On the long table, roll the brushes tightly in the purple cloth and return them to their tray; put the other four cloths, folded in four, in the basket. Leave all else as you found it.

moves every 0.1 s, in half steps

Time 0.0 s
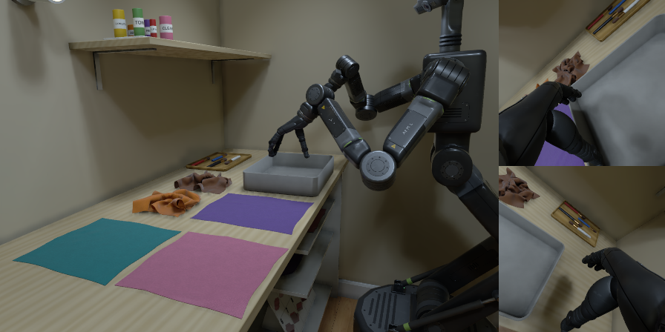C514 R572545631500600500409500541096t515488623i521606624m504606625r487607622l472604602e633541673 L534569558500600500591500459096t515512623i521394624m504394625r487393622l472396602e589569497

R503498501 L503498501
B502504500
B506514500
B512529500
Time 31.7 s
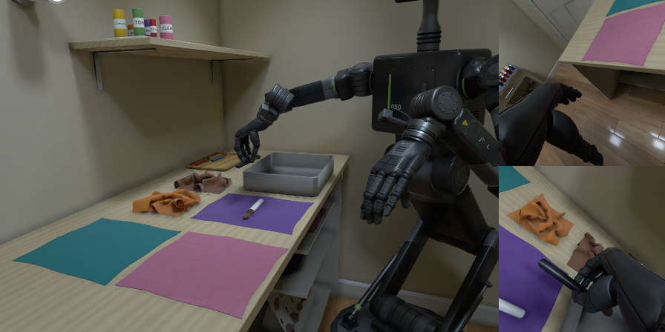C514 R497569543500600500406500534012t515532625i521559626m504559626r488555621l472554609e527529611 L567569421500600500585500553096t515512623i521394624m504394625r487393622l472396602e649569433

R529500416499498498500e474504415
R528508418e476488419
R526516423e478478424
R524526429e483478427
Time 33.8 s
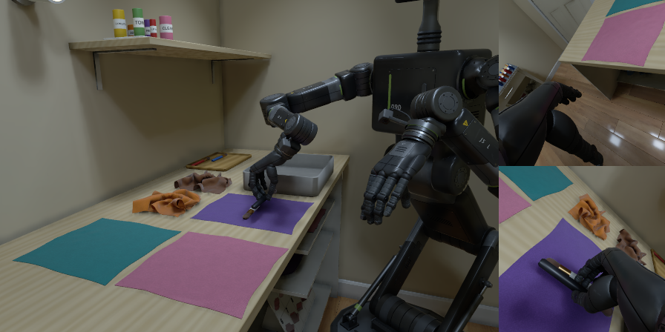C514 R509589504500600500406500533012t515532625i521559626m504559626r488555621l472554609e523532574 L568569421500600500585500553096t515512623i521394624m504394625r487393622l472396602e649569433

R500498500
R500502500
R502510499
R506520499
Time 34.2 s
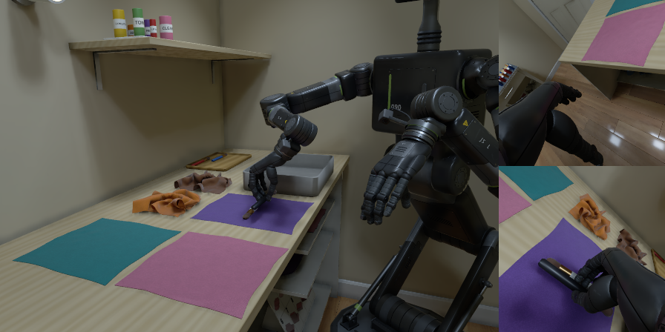C514 R509589504500600500406500533012t515532625i521559626m504559626r488555621l472554609e523533574 L568569421500600500585500553096t515512623i521394624m504394625r487393622l472396602e649569433

R506526498
R506528498
R506526498
R504518498
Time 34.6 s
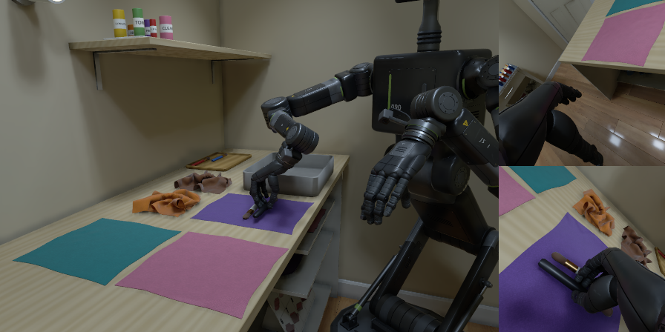C514 R510595503500600500406500533012t515532625i521559626m504559626r488555621l472554609e524536573 L568569421500600500585500553096t515512623i521394624m504394625r487393622l472396602e649569433

hold
hold
hold
Rt500506499i500497499m500499500r500499500
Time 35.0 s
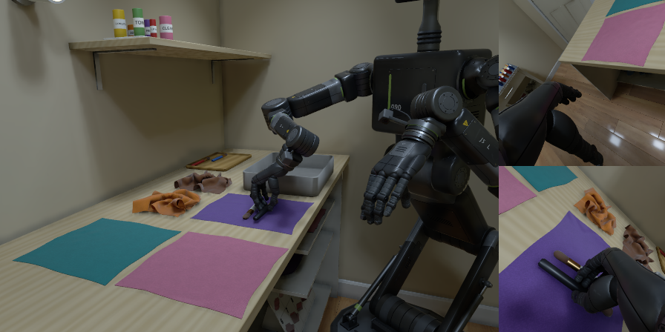C514 R510596503500600500406500533012t515532625i521559626m504559626r488555621l472554609e524536572 L568569421500600500585500553096t515512623i521394624m504394625r487393622l472396602e649569433

Rt500501500i500499500m500499500r500499500
Rt500499500i500501500m500501500r500501500l500501500
Rt500499500i500502500m500502500r500502500l500502500
Rt500498500i500503500m500503500r500503500l500503500
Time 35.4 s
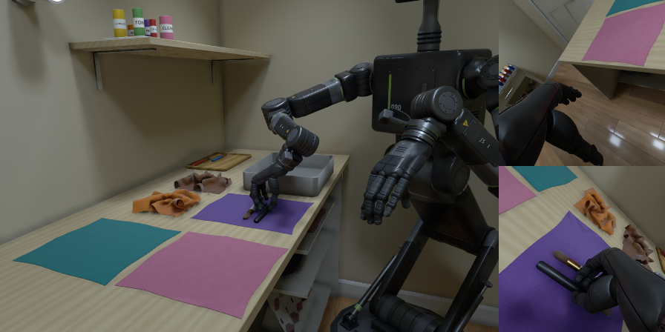C514 R510596503500600500406500533015t515530625i521560626m504560626r488556622l472555609e524536572 L568569421500600500585500553096t515512623i521394624m504394625r487393622l472396602e649569433

Rt500496500i500506500m500506500r500508500l501506500
Rt500498500i500504500r500509500l499511500
Rl500510500
R503500501
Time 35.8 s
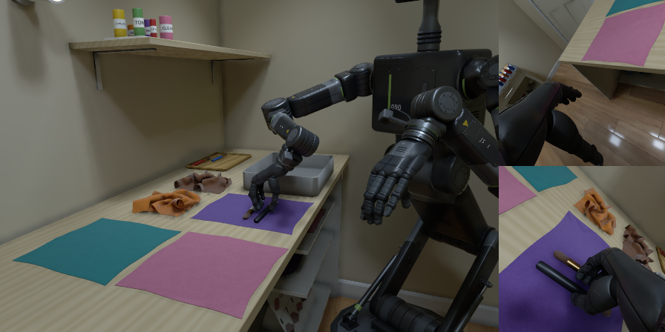C514 R510596503500600500406500533023t515528625i521565626m504565626r488565622l472566609e524536572 L568569421500600500585500553096t515512623i521394624m504394625r487393622l472396602e649569433

Re499494498
hold
R501496502
hold
hold
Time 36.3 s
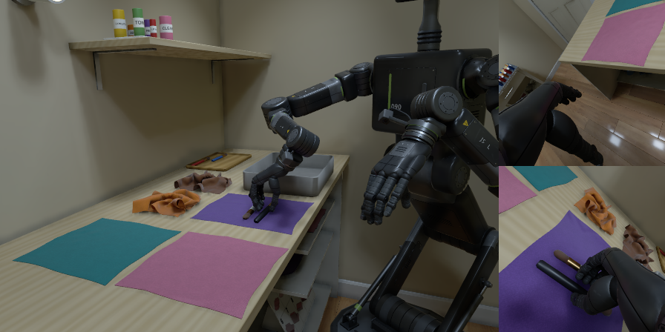C514 R510597503500600500406500533023t515528625i521565626m504566626r488566622l472567609e524535572 L568569421500600500585500553096t515512623i521394624m504394625r487393622l472396602e649569433

R501482502
R501466502
R501458502
R501462502
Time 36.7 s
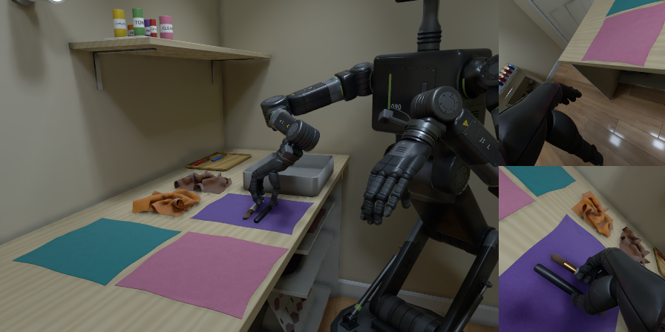C514 R510591503500600500406500533023t515528625i521565626m504566626r488566622l472567609e523533572 L568569421500600500585500553096t515512623i521394624m504394625r487393622l472396602e649569433

R501476502
R500488500
hold
hold
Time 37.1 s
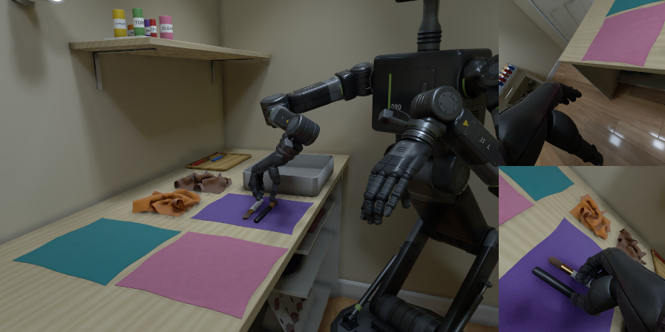C514 R510589503500600500406500533023t515528625i521565626m504566626r488566622l472567609e523532572 L568569421500600500585500553096t515512623i521394624m504394625r487393622l472396602e649569433

hold
R498476516t500497499i500503499m500503499r500504500l500504500
R494452531t500496499i500505499m500505499r500505500l500505500
R491438539e487464536
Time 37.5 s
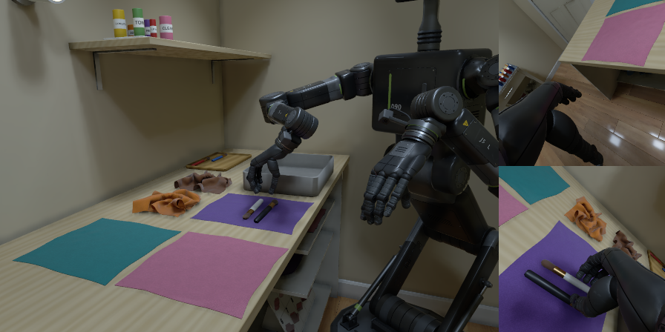C514 R509584505500600500406500533027t515526624i521568625m504568625r488569622l472571609e522530575 L568569421500600500585500553096t515512623i521394624m504394625r487393622l472396602e649569433

R493440540l500502500e487456536
R491444545e490456542
R489450550
R484460559
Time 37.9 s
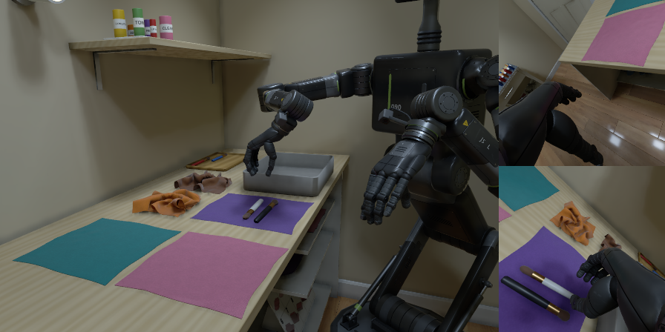C514 R507572516500600500406500533031t515524624i521570625m504571625r488571622l472572609e520522584 L568569421500600500585500553096t515512623i521394624m504394625r487393622l472396602e649569433

R484470568
R481480576
R480488580
R479496583e520484585
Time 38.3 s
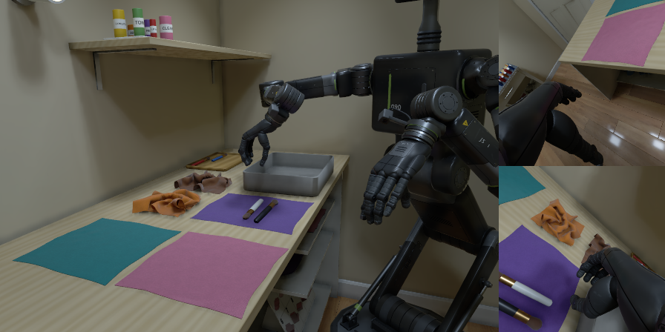C514 R503569531500600500406500533031t515524624i521570625m504571625r488571622l472572609e522520600 L568569421500600500585500553096t515512623i521394624m504394625r487393622l472396602e649569433

R479500588
R478498590
R477500593
R476500595
